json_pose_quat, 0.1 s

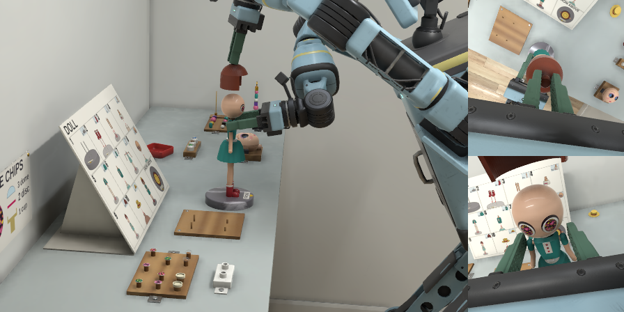R 557 61 203, 98 1 -21, 1 -100 0, 61. L 560 59 357, 20 5 -98, 26 -97 1, 15. Base. Camera 413 1825 657, 7 -95 -29, -100 -9 4
{"right": {"position": [0.557, 0.061, 0.203], "rotation": [0.005, -0.779, -0.006, -0.627], "gripper": 0.061}, "left": {"position": [0.560, 0.059, 0.357], "rotation": [0.010, -0.986, -0.130, -0.102], "gripper": 0.015}, "base": [0.000, 0.000, 0.000]}

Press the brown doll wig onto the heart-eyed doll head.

{"left": {"position": [0.560, 0.061, 0.350], "rotation": [0.014, -0.986, -0.130, -0.099], "gripper": 0.000}}
